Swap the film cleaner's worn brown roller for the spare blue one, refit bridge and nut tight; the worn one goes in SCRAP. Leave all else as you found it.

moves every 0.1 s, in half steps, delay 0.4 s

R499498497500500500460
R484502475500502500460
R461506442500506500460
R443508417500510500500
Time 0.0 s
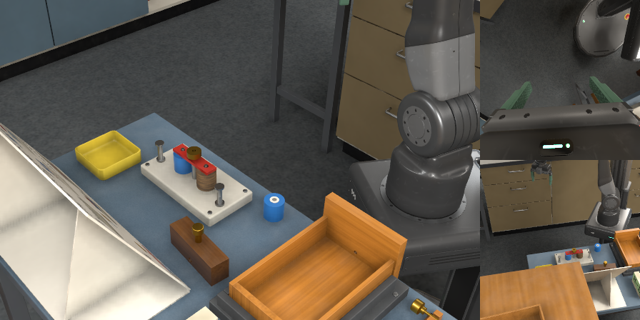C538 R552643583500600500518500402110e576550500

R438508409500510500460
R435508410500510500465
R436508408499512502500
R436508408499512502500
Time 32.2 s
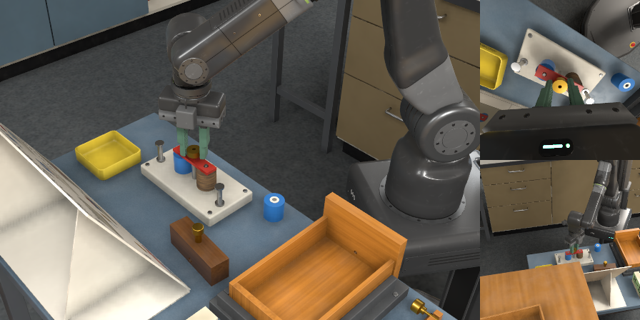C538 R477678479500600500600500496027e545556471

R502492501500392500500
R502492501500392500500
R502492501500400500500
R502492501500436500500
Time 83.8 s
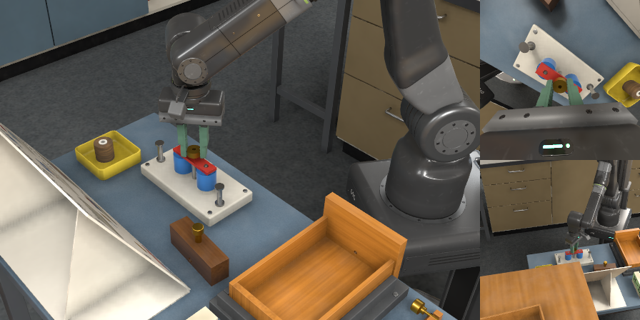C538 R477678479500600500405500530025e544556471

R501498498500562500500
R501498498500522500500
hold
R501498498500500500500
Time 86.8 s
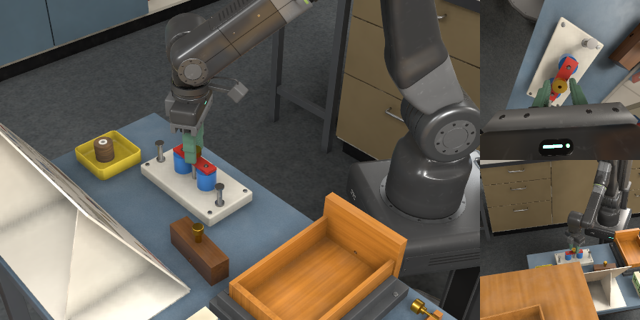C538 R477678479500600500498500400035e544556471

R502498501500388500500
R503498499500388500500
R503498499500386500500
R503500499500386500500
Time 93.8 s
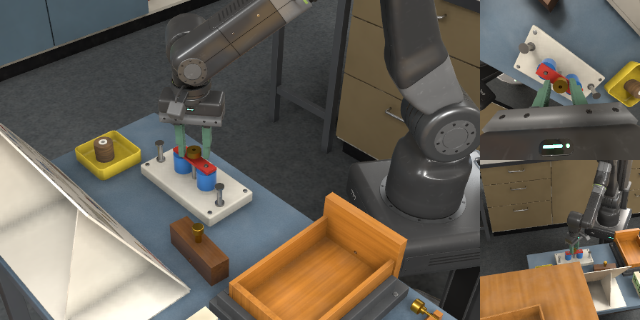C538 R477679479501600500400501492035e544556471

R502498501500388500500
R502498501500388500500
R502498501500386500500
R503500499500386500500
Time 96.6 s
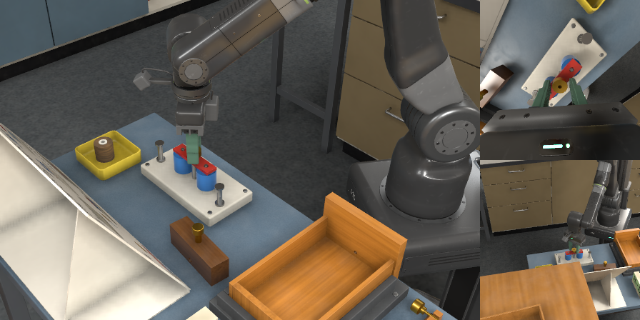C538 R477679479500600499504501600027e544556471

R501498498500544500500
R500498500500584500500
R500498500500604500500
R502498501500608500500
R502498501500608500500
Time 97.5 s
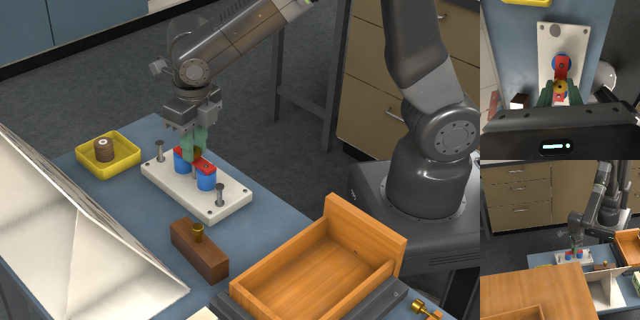C538 R477679479499600500575501566025e544556471

R502498501500608500500
R502498501500608500500
R502498501500608500500
R502498501500608500500
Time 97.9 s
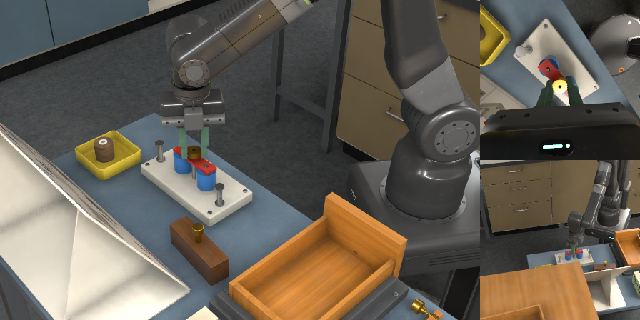C538 R477679479500600500600500493025e544556471

R504498500500608500500
R504498500500608500500
R504498500500608500500
R504498500500606500500
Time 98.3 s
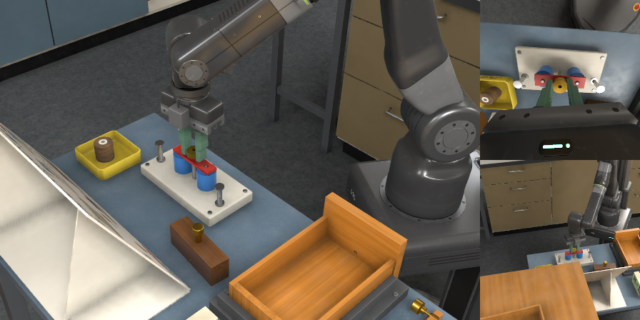C538 R477679479500600500565500424025e544556471

R503498499500606500500
R503498499500608500500
R503498499500608500500
R503498499500608500500
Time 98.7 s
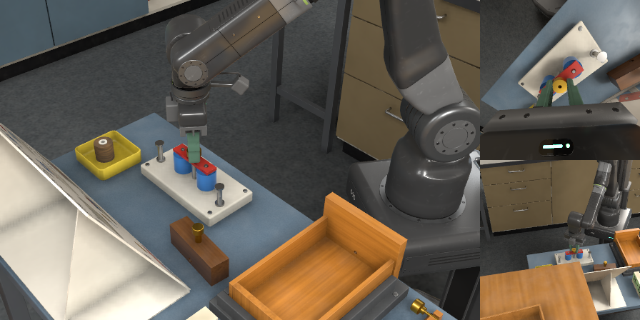C538 R477679479500600500491500400025e544556471

R503498499500608500500
R503498499500608500500
R503498499500608500500
R503498499500608500500
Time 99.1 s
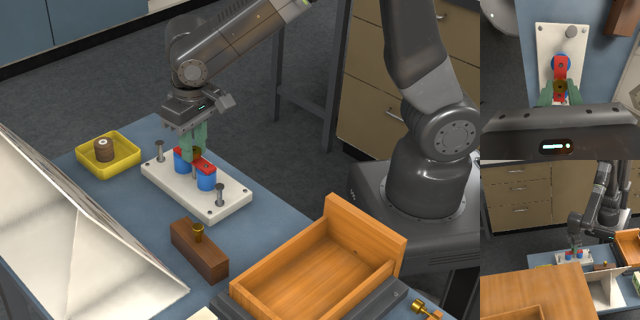C538 R477679479500600500423500436025e544556471

R503498499500608500500
R501498498500606500500
R501498498500606500500
R501498498500608500500
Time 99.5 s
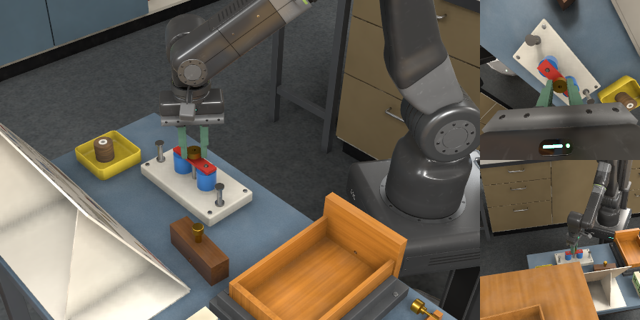C538 R477679479500600500401500511025e544556471

R501498498500600500500
R501498498500564500500
hold
hold
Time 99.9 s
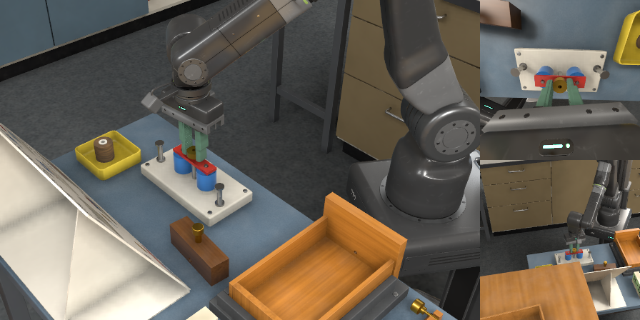C538 R477679479500600500438500578025e544556471

hold
R500498500500498500510
R501498498500496500500
R501498498500494500500
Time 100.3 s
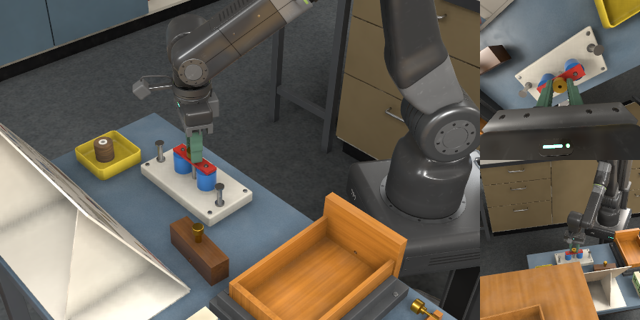C538 R477679479500600499472501596025e544556471

R500498500500492500500
R502500501500490500500
R502500501500482500500
R503498499500446500500
R503498499500408500500
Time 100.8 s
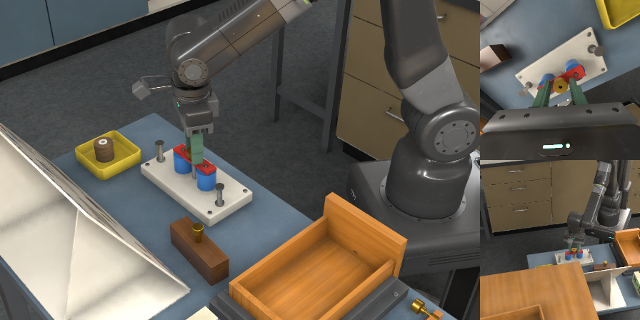C538 R477679479500600499468501595035e544556471

R503498499500390500500
R502500501499386502500
R502500501499386502500
R502498501500388500500
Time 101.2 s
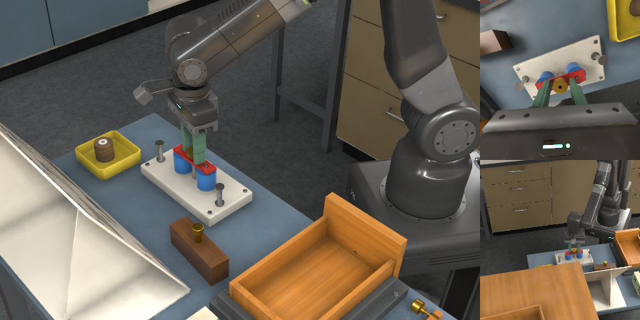C538 R477679479500600500435501576035e544556471

R503498499500386500500
R503498499500386500500
R502498501500386500500
R500498500500388500500
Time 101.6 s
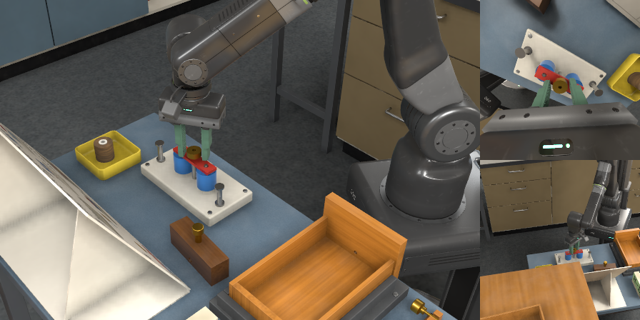C538 R477679479500600500400500503035e544556471

R502500501500388500500
R503500499500386500500
R502500501500386500500
R502498501500386500500
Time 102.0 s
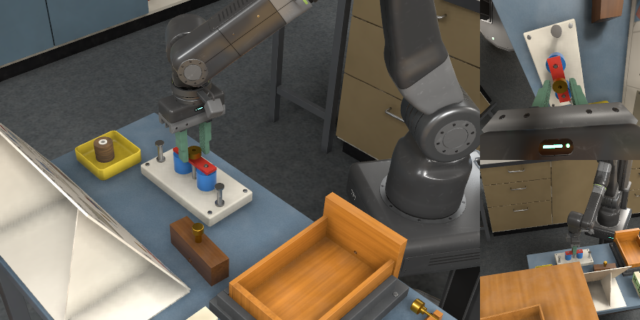C538 R477679479500600500431500428035e544556471

R502498501500388500500
R503498499500388500500
R501500498500386500500
R500498500500386500500
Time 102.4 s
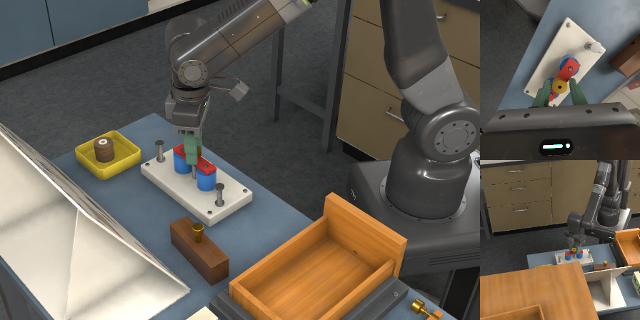C538 R477679479500600500508500400035e544556471

R502498501500386500500
R502498501500386500500
R503500499500388500500
R503500499499388502500
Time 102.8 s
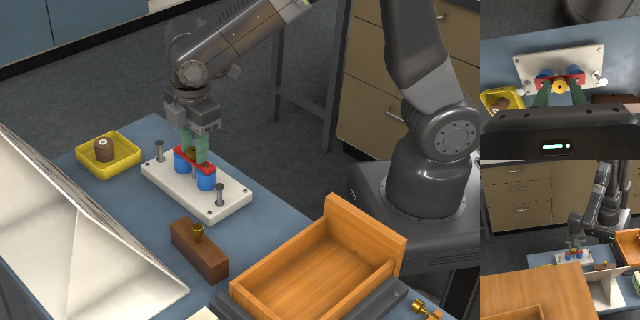C538 R477679479500600500579500439035e544556471

R502498501499386502500
R502498501500386500500
R502498501500386500500
R503500499500386500500
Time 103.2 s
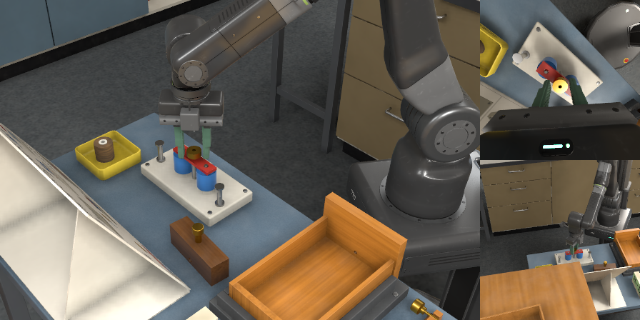C538 R477679479500600500598500518035e544556471

R503498499500388500500
R501498498500396500500
R500498500500434500500
R502500501500474500500
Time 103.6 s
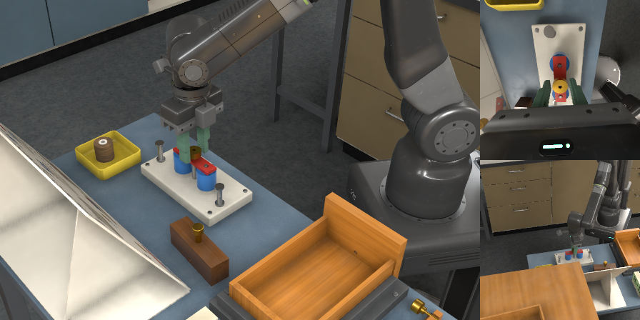C538 R477679479500600500552500585035e544556471

hold
hold
R503498499499502502480
hold
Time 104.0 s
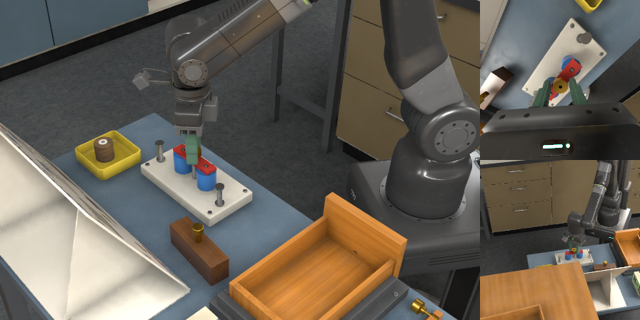C538 R477679479500600500504500600035e544556471

R502498501500500500500
hold
hold
hold
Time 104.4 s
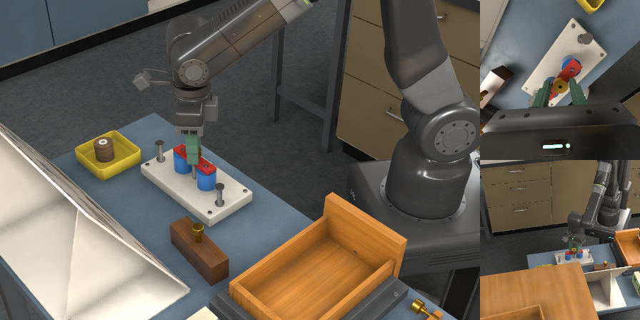C538 R477679479499600500505500600035e544556471

R501500498500508500500
R501500498500544500500
R500500500500584500500
R500500500500604500500
R500500500500608500500
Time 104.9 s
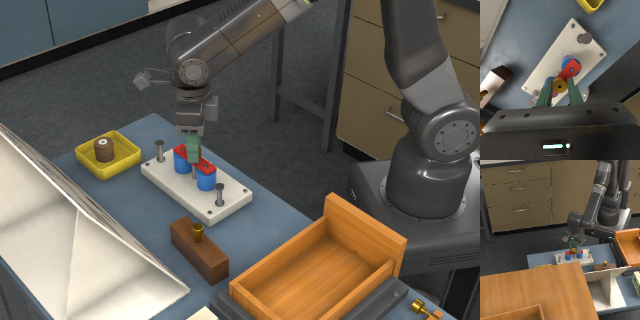C538 R477679479500600500505500600027e544556471

R500500500500608500500
R500500500500608500500
R502500501500608500500
R502500501500608500500
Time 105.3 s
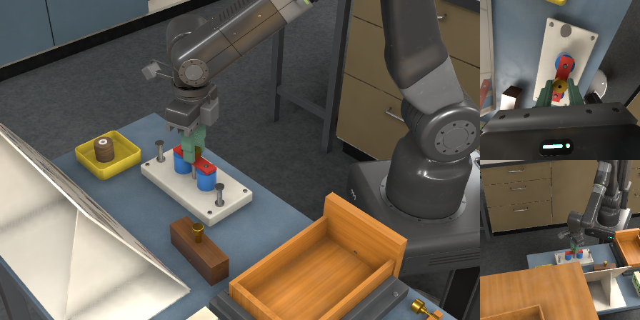C538 R477679479500600500561500579027e544556471

R502500501500608500500
R502500501500606500500
R502500501500606500500
R503500499500608500500
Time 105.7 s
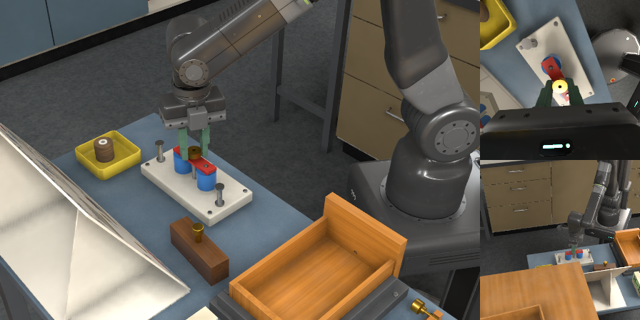C538 R477679479500600500599500512027e544556471

R503500499500608500500
R503500499500608500500
R503500499500608500500
R503500499500608500500
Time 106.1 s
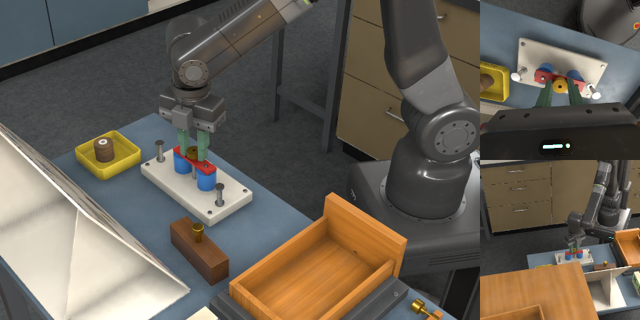C538 R477679479500600500579500438027e544556471

R503500499500606500500
R503500499500606500500
R503500499500608500500
R503500499500608500500
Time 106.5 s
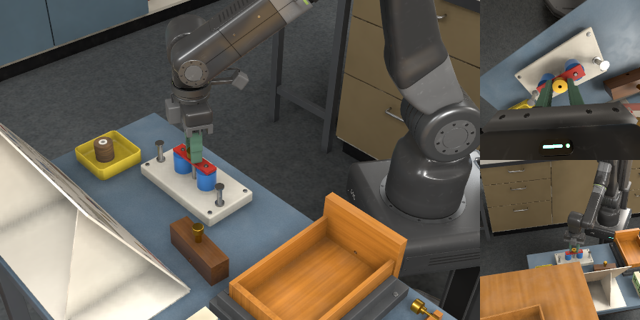C538 R477679479500600500511500401027e544556471

R503500499500608500500
R503500499500608500500
R503500499500608500500
R503500499500606500500
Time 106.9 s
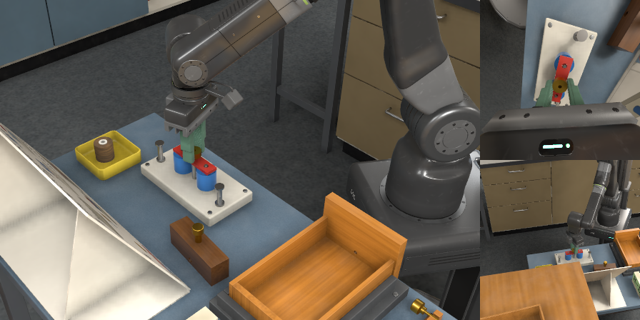C538 R477679479500600500437500423027e544556471

R503500499500606500500
R503500499500608500500
R503500499500608500500
R503500499500608500500
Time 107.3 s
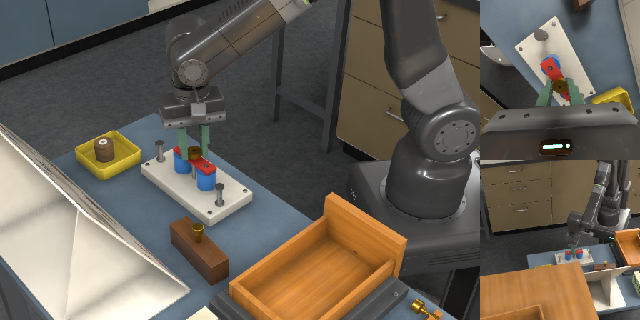C538 R477679479500600500400500491027e544556471

R501500498500608500500
R501500498500600500500
R501500498500562500500
R501500498500524500500
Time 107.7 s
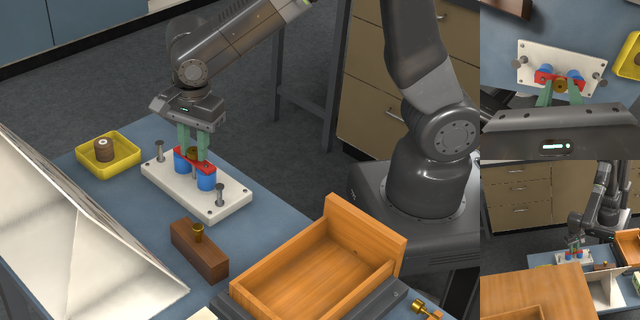C538 R477679479500600500423500564027e544556471

hold
hold
R501500498500496500510
R501500498500494500508
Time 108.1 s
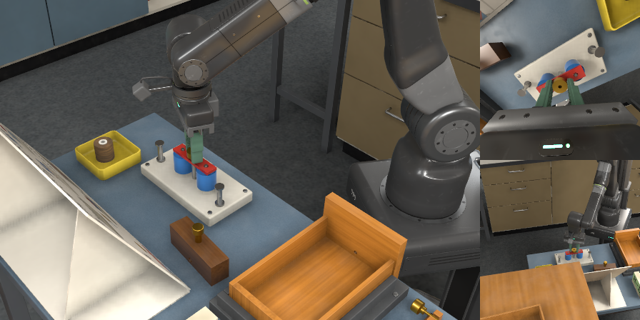C538 R477679479500600500471500596027e544556471

R501500498500494500500
R501500498500492500500
R501500498500492500500
R502498501500490500500
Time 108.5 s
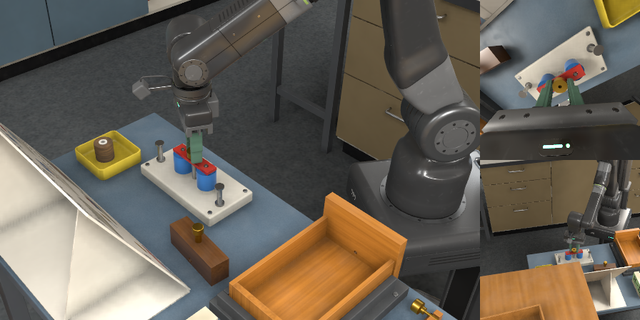C538 R477679479500600500471500596027e544556471

R502498501500468500500
R502498501500442500500
R502498501500416500500
R502498501499398502500
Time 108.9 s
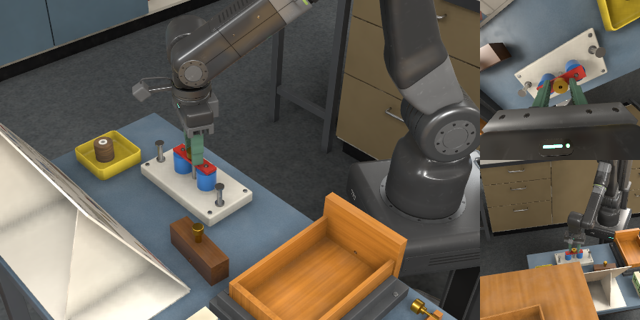C538 R477679479500600500466500594035e544556471

R503500499499390502500
R503500499500386500500
R500498500500386500500
R500498500500386500500
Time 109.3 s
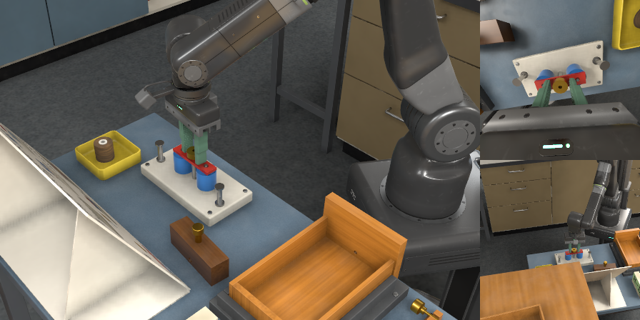C538 R477679479500600500426500568035e544556471

R502500501500386500500
R503500499500388500500
R503498499500388500500
R503498499500386500500
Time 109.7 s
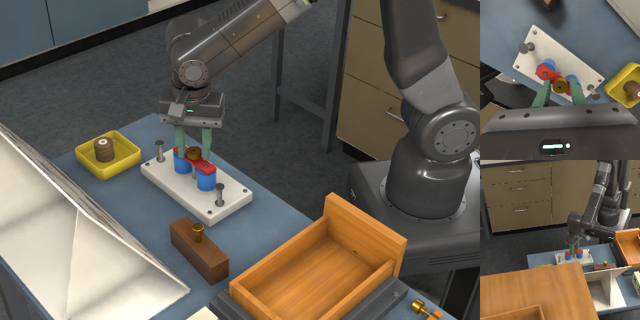C538 R477679479500600500400500491035e544556471

R502498501500386500500
R502500501500386500500
R502500501500388500500
R502498501500394500500
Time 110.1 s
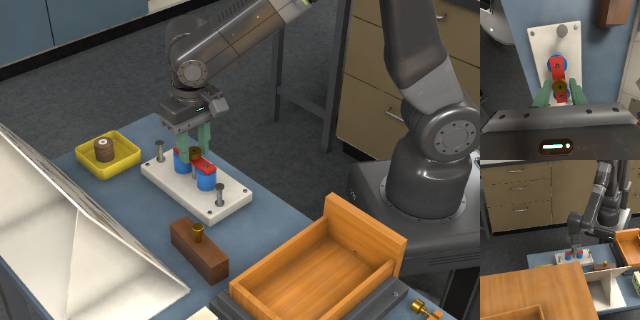C538 R477679479500600500440500420035e544556471

R502498501500432500500
hold
hold
hold
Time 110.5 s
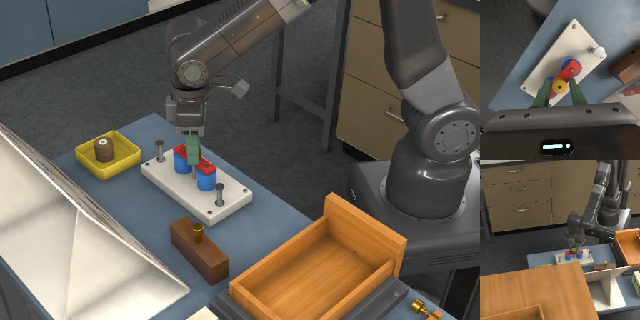C538 R477679479500600500519500402035e543556471

R503498499500500500480
hold
hold
hold
hold
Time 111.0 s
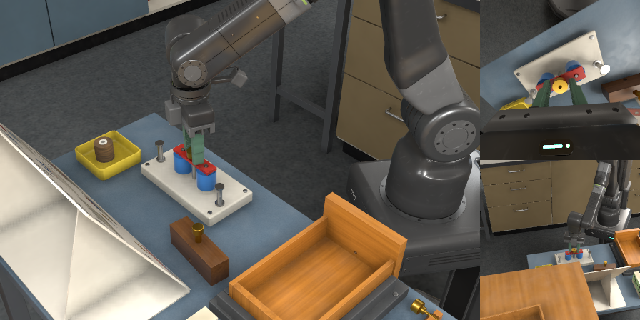C538 R477679479500600500538500407035e544556471

hold
R503500499500520500500
R503500499500554500500
R503500499500578500500
R503500499500586500500
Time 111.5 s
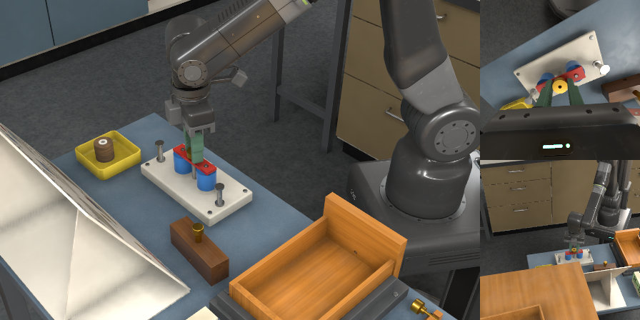C538 R477679479501600500538500408027e544556471

R503500499500588500500
R503500499500588500500
R503500499500588500500
R503500499500588500500
